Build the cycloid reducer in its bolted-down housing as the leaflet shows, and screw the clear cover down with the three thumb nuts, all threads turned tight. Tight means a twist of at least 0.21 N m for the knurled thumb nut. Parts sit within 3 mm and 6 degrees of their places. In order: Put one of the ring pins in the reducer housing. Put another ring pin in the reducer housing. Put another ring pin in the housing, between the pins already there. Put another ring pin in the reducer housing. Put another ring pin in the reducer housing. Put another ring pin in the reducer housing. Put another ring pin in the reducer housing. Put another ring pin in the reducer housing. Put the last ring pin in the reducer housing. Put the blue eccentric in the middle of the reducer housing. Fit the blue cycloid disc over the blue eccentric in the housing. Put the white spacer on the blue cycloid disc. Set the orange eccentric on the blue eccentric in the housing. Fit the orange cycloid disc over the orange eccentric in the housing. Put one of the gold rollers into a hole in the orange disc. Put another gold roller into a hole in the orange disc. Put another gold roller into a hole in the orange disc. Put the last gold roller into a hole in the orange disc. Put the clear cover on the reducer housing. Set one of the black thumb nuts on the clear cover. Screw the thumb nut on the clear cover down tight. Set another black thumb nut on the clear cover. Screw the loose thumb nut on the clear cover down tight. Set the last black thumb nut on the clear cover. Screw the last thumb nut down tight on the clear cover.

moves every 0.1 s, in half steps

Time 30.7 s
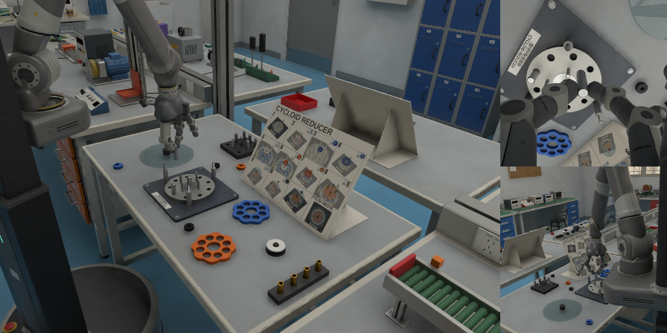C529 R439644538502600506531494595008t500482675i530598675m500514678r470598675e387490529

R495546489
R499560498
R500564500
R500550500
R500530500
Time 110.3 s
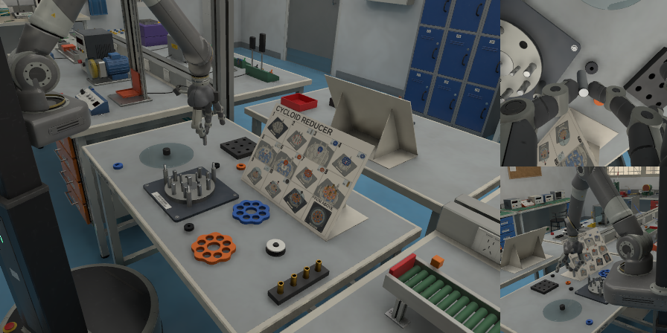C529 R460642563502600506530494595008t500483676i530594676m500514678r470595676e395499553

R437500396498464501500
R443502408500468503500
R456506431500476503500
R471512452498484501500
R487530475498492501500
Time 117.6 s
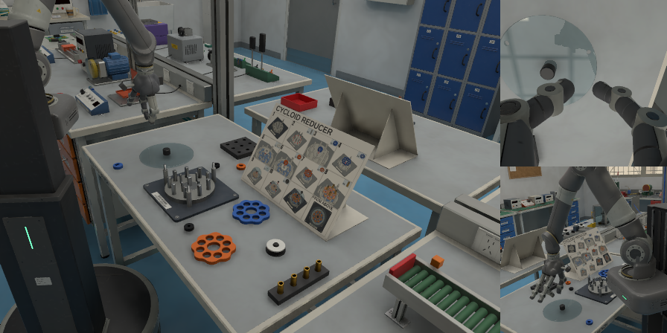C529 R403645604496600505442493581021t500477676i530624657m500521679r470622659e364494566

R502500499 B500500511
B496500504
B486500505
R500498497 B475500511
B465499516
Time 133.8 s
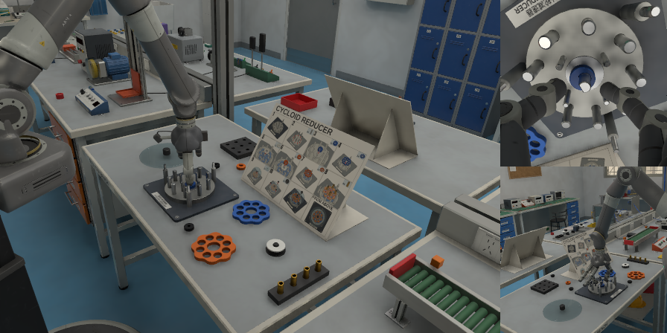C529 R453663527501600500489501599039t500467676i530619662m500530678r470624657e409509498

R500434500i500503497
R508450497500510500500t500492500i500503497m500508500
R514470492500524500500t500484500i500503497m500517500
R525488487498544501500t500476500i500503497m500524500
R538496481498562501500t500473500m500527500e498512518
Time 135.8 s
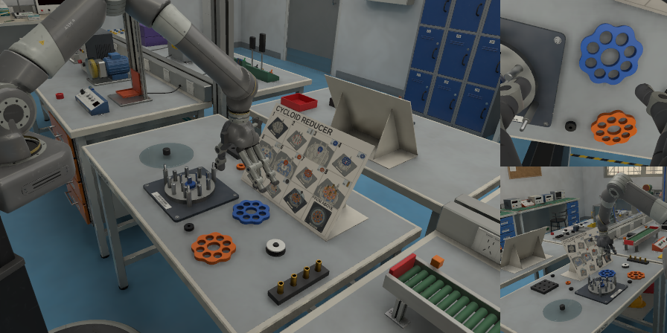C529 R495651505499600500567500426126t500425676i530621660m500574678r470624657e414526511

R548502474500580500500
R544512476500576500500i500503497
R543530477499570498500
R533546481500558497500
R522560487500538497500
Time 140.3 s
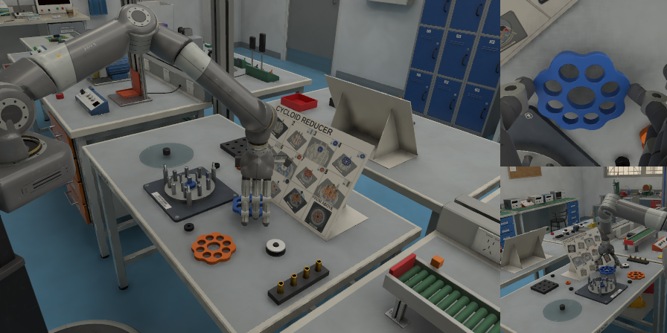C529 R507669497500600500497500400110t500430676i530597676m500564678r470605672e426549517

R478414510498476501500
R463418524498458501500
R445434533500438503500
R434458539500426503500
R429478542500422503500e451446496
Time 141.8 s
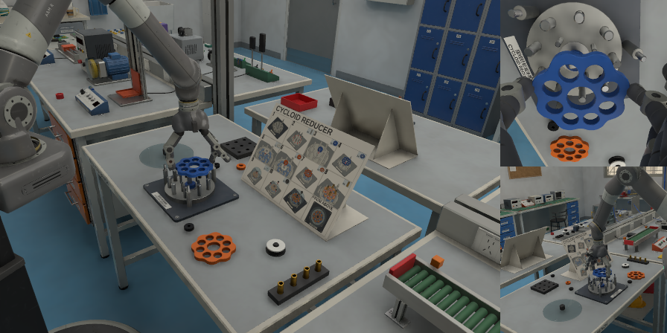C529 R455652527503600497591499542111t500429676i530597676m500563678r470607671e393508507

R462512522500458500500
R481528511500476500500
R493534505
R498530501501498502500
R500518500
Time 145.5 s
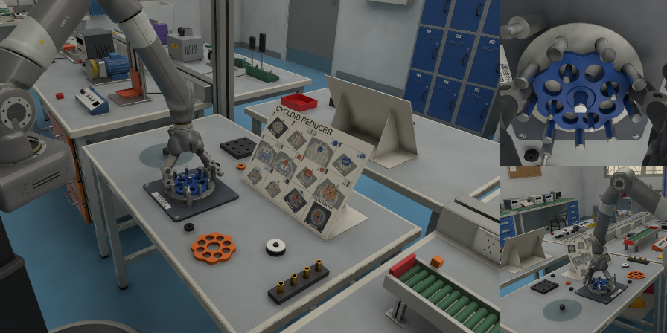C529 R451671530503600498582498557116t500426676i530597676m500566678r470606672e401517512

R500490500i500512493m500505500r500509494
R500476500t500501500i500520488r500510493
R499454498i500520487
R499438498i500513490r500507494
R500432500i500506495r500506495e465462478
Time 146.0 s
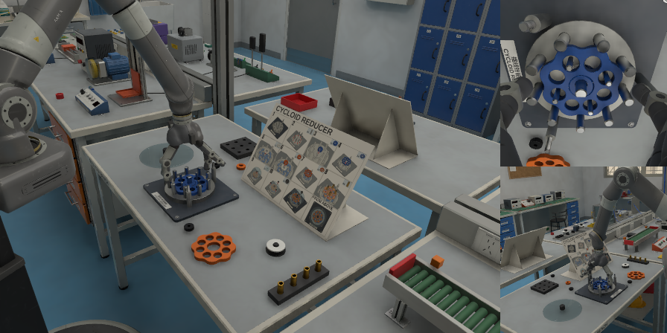C529 R451661530504600499582498557120t500427676i530616664m500570678r470616665e397511509

R503438498t500499500i500509493m500496500r500509492e469468480
R512458486500502500500t500507500m500488500e487480482
R527478472501506502500t500512500m500488500e506490484
R548492450500512503500m500488500e527500483
R565496432500518500500t500508500m500488500
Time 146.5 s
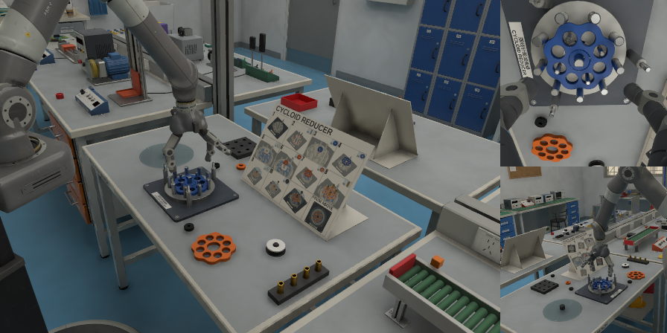C529 R457651524503600499585498553100t500435676i530624657m500558678r470621660e396506503

R578500413500522500500t500506500m500488500
R587500405500524500500t500506500m500488500
R590500402501524502500t500508500m500495500
R589500401503524500500t500509500m500495500
R589500401502524499500t500510500m500496500
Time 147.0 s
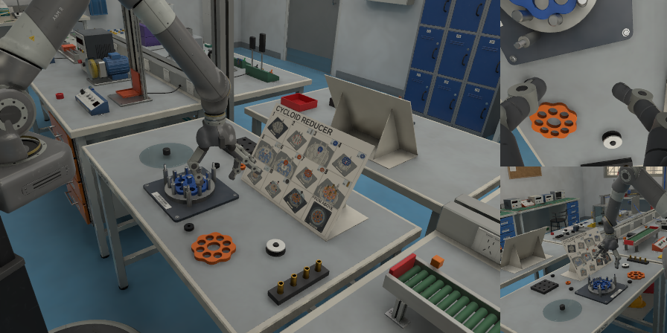C529 R481651498502600500594498533077t500444676i530625657m500545678r470621660e412509495

R589500401499524498500t500511500
R589500404499524498500t500501500m500497500r500503497
R588500402502524499500t500505499i500496503m500488498r500501499e561534469
R589500401502524499500t500505500i500501500m500499500r500503497
R587504405502522499500t500507499i500499501m500493499r500503498
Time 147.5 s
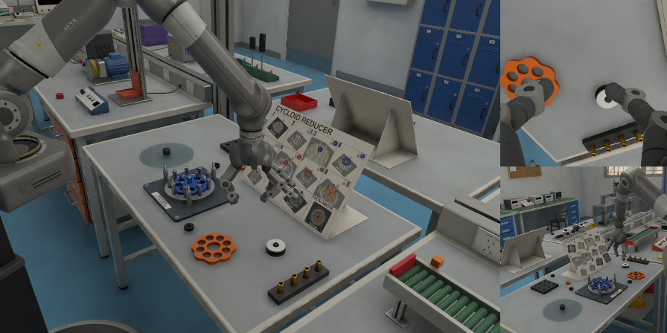C529 R505651471502600499599498510059t500453676i530623658m500536677r470620661e430518486

R575518418502520499500t500503500i500502498m500505501r500505496
R561534433500516497500
R541550457500512497500i500501499
R523558477m500503500
R509548491499502498500
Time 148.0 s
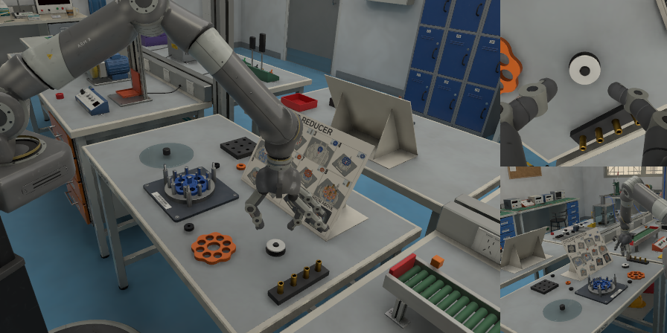C529 R520662455501600500600499497061t500456676i530625657m500540678r470623658e444532478

R500530497m500501500
R498512501
hold
hold
R500506503
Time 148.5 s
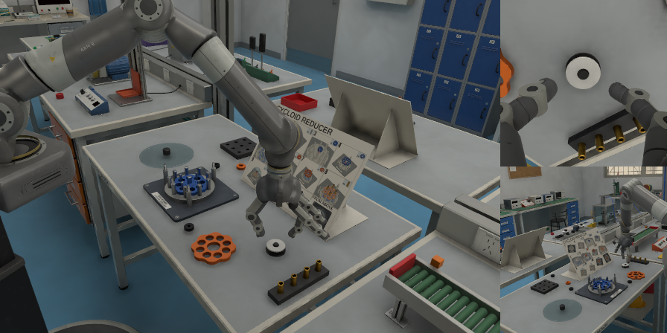C529 R520666455502600500600498497062t500456676i530625657m500541678r470623658e445535478

R501512504
R501524502502500499500
R501532502
R500536500
R502534499499500498500
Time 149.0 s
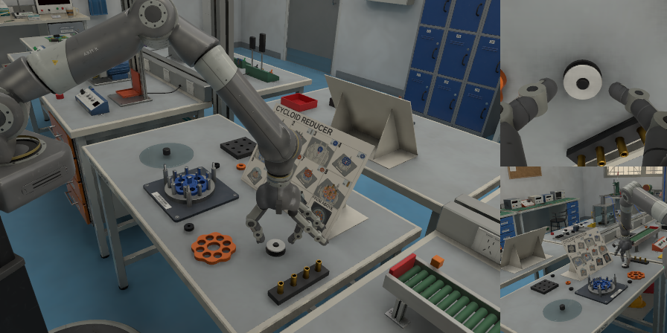C529 R521673455502600500600498497062t500456676i530625657m500541678r470623658e448539478

R500526500
R500514500
R500506500
hold
hold
Rt500504500m500496500
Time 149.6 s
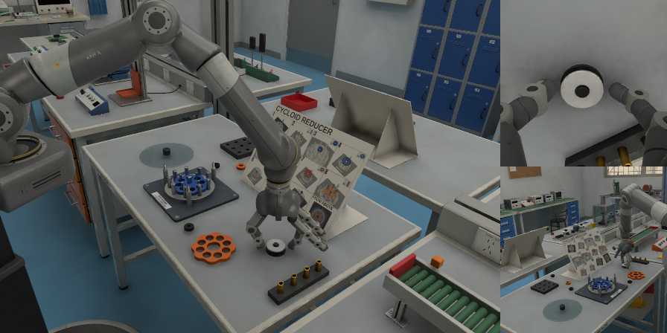C529 R521677455503600500600497497062t500456676i530625657m500541678r470623658e449541478

Rt500505500m500495500
Rm500495500
Rt500505500m500495500
Rt500505500m500495500
Rt500505500m500495500
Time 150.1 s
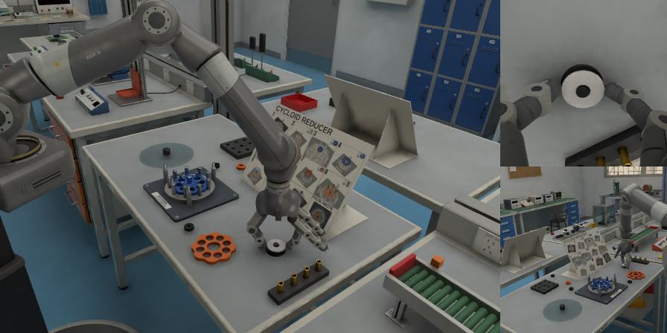C529 R521677455503600500600497497049t500462676i530625657m500535678r470623658e449541478

Rt500501500m500498500
Rt500503499i500498502m500494498r500500499
Rt500506499i500494505m500489497r500496503
Ri500493506r500492506
Rt500507499i500492506m500489498r500493506
Ri500492506r500495504
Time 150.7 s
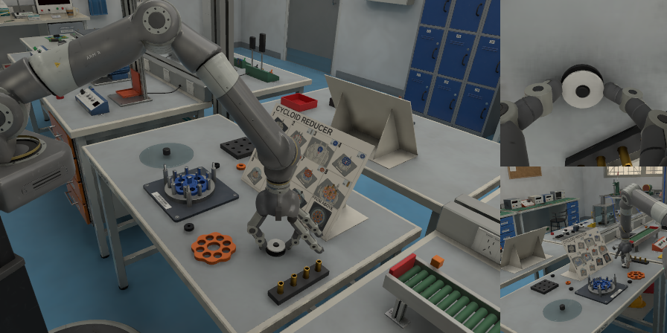C529 R521677455503600500600497497047t500463676i530618662m500533678r470612668e449541478

Ri500492506r500498502
Ri500492505r500497502
Ri500492505
Ri500492505
R499490498i500492505
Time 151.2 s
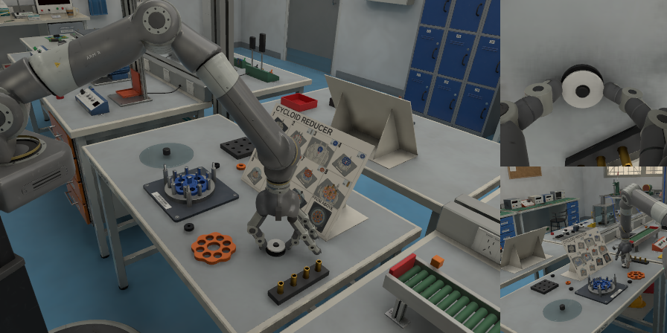C529 R521677455503600500600497497047t500463676i530606670m500533678r470606671e449541478

R499478498i500492504
R498458501i500492504
R498440504
R489426512e469454515
R476422524e458446524
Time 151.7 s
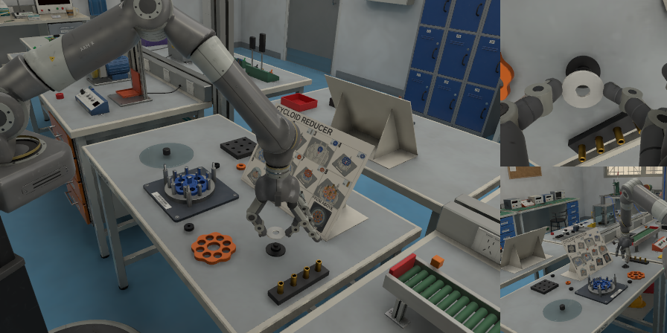C529 R520664456503600500600497497047t500463676i530596676m500533678r470606672e444532479

R457432547
R442448563
R426470579
R418486589
R415496594500502503500
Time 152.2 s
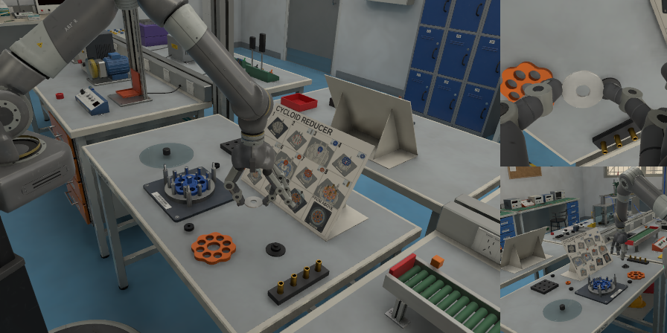C529 R503652474504600500600496497047t500463676i530596676m500533678r470606672e427517489

R412500594
R413500592
R413500592
R412500594e429484542
R413500592
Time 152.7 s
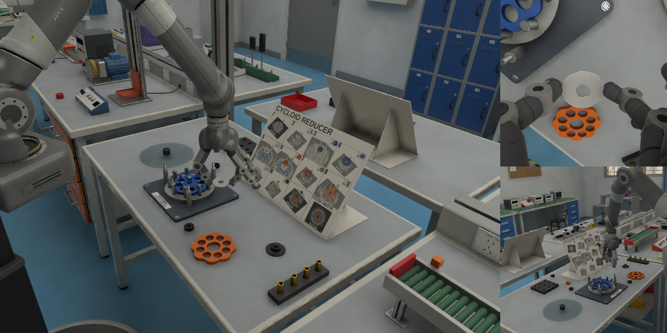C529 R478652500503600500600497496047t500463676i530596676m500533678r470606672e409510500

R413500592
R415500591
R423500581
R434502570
R454508549
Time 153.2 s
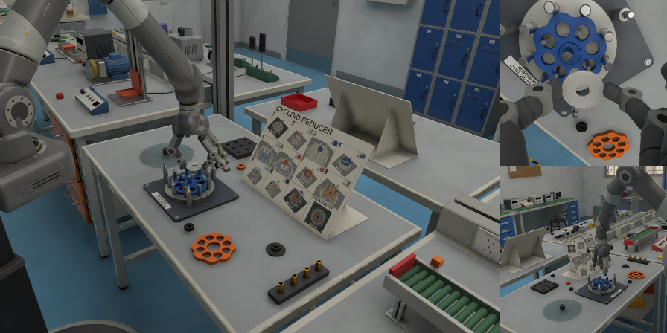C529 R456652523503600500600497496047t500463676i530596676m500533678r470606672e391508508

R471518532
R486532515
R495542506
R500538500
R500526500
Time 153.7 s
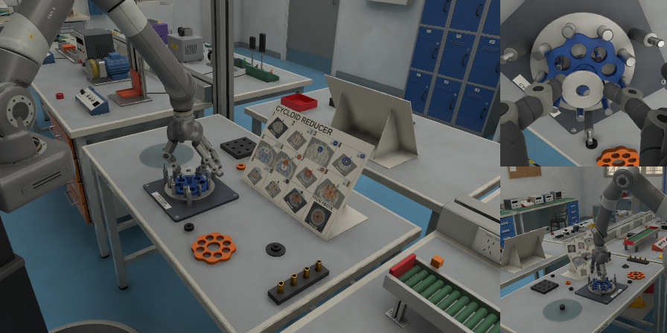C529 R452660527503600499600497496047t500463676i530596676m500533678r470606672e392513513

R500512500
hold
hold
hold
R502502499
R503504500
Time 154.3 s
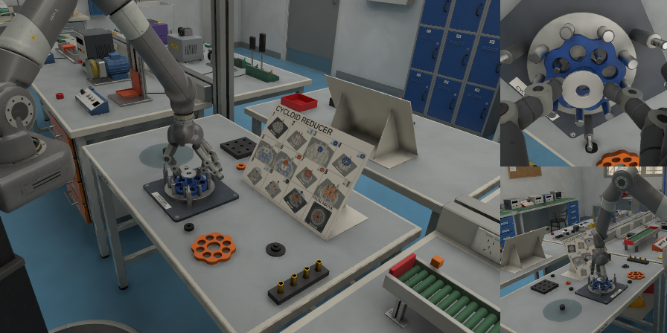C529 R452662527503600500600497496047t500463676i530596676m500533678r470606672e393514513

R503508500
R500508500
R500508500
R500508500
R500508500
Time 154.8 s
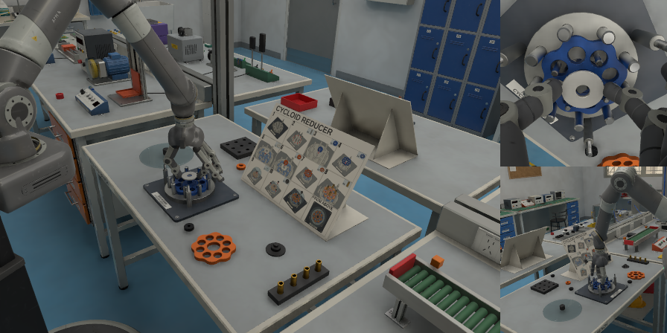C529 R453664527502600500600498496047t500463676i530596676m500533678r470606672e395515514

R500508500
R500510500
R500510500
R500508500
R500506500t500506499i500499500m500492499r500501499
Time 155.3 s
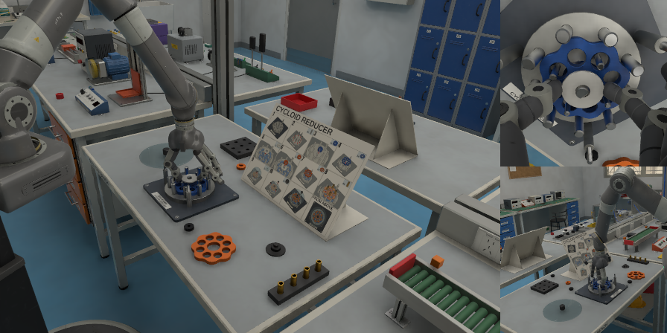C529 R453667527503600500600497496047t500463676i530596676m500533678r470606672e396516515

R500504500t500502500m500497500r500501500
Rt500499500i500501500m500501500r500501500
Rt500498500i500501500m500502500
R500500500t500496500m500503500
hold
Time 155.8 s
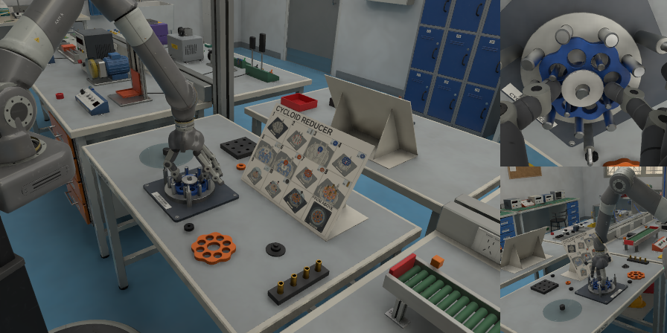C529 R453667527503600500600497496052t500460676i530596676m500536679r470605672e396517515

Rt500498500i500502499m500503500r500502499
Rt500500499i500515492r500508494
Rt500501500i500519489r500510493
Ri500518489r500509493
Ri500514490r500510492
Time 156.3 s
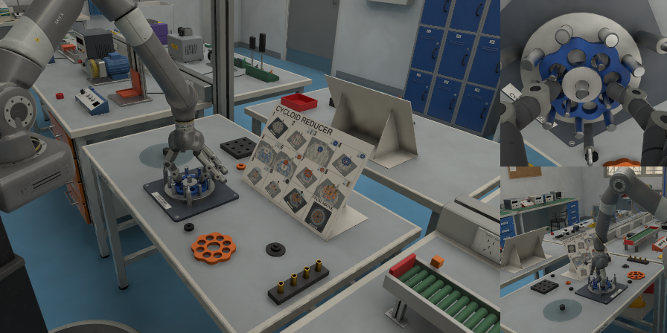C529 R453667527503600500600497496055t500460676i530616665m500538679r470615665e396517515

Ri500510492r500505496
Ri500506494r500506495
R500498500i500504496r500505496
R500490500i500504496r500505496
R500476500i500503497
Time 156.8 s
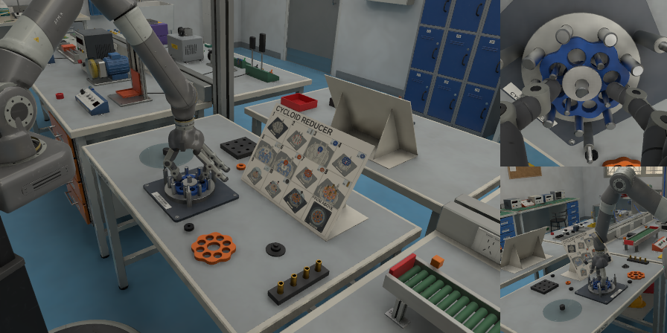C529 R453666527503600500600497496055t500460676i530620661m500538679r470620661e396516515

R500454500r500505496
R500440500t500504500i500504496m500495500r500504496e464470486
R502440503t500503500i500505496m500495499r500502498
R508454511498496501500t500506499i500502498m500491498r500498502
R523474530498488501500t500502499i500505495m500497499r500501499
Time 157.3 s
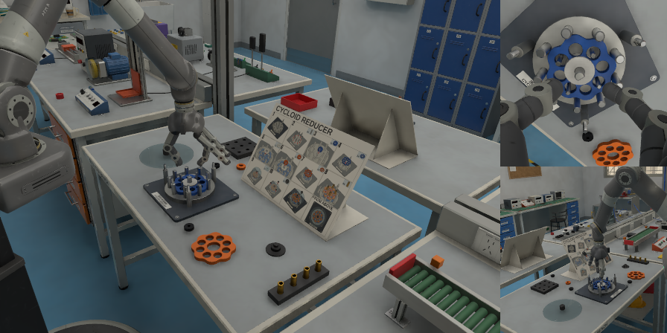C529 R454652529503600500600497498044t500464676i530620662m500531677r470623658e389509511

R535490554498480501500t500504499i500503497m500494499r500498502
R544498584498472501500t500500501i500505496m500502501r500501499
R550500609500464500500t500500501r500503497
R555500620501460502500r500503497
R561502618501460502500i500504496r500503497
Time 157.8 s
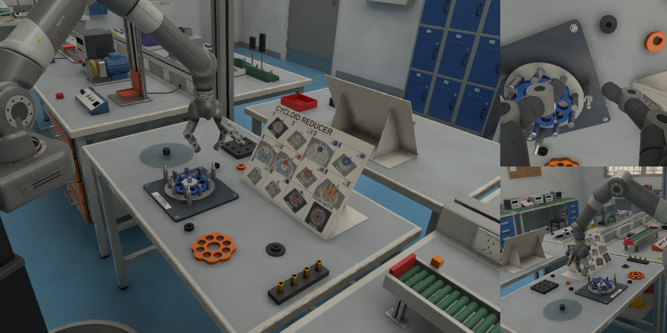C529 R467651556501600500596499529044t500465676i530622659m500532678r470622660e396520518

R574502599501462502500r500504496
R587502578503464500500i500503497r500504496
R596514550503466500500i500504496
R597532523502468499500i500503497r500504496
R578552507502476499500r500503497
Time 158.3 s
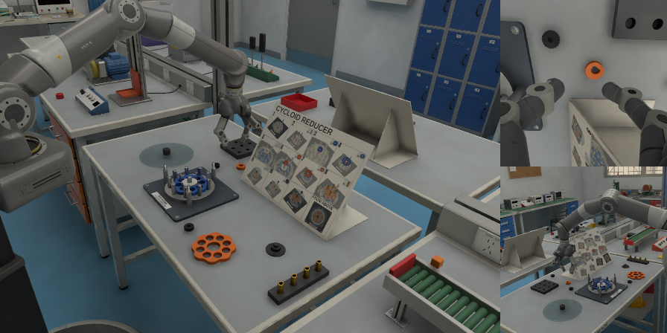C529 R491656571500600499581501558045t500465676i530621660m500533678r470622660e415542522

R552562498503486500500
R527556496504494499500
R510540498503498498500i500503497
R500520500r500503497
hold
